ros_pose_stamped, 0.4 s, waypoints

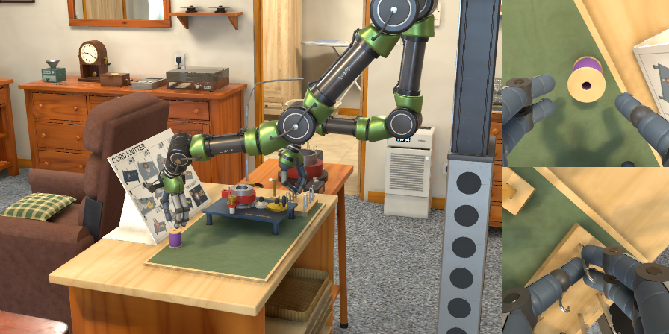R 462 -227 65, -14 -17 -98, -67 -71 21, 0, tips 0 -7 145, 12 5 147, -12 5 146. L 700 248 94, -3 2 -100, 82 -57 -3, 52, tips 0 35 146, 12 -34 147, -12 -34 147. Base. Camera -162 1936 795, 33 -90 -28, -94 -34 -1
right_pose: {position: {x: 0.4617, y: -0.2265, z: 0.0650}, orientation: {x: 0.923, y: -0.369, z: -0.032, w: 0.103}}
right_gripper: {position: 0.0000}
right_thumb: {thumb_x: 0.0000, thumb_y: -0.0073, thumb_z: 0.1449}
right_index: {index_x: 0.0115, index_y: 0.0054, index_z: 0.1466}
right_middle: {middle_x: -0.0115, middle_y: 0.0046, middle_z: 0.1459}
left_pose: {position: {x: 0.6998, y: 0.2483, z: 0.0941}, orientation: {x: -0.886, y: -0.463, z: 0.007, w: 0.014}}
left_gripper: {position: 0.0516}
left_thumb: {thumb_x: 0.0000, thumb_y: 0.0347, thumb_z: 0.1457}
left_index: {index_x: 0.0115, index_y: -0.0339, index_z: 0.1468}
left_middle: {middle_x: -0.0115, middle_y: -0.0340, middle_z: 0.1466}
base: {forward: 0.0000, left: 0.0000, turn_left: 0.000}

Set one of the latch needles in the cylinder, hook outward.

right_pose: {position: {x: 0.4614, y: -0.2259, z: 0.0709}, orientation: {x: 0.923, y: -0.369, z: -0.032, w: 0.103}}
right_thumb: {thumb_x: 0.0000, thumb_y: -0.0036, thumb_z: 0.1434}
right_index: {index_x: 0.0115, index_y: 0.0003, index_z: 0.1445}
right_middle: {middle_x: -0.0115, middle_y: 0.0029, middle_z: 0.1451}
left_pose: {position: {x: 0.6998, y: 0.2482, z: 0.0941}, orientation: {x: -0.886, y: -0.463, z: 0.007, w: 0.014}}
left_gripper: {position: 0.0520}
left_thumb: {thumb_x: 0.0000, thumb_y: 0.0350, thumb_z: 0.1457}
left_middle: {middle_x: -0.0115, middle_y: -0.0342, middle_z: 0.1465}
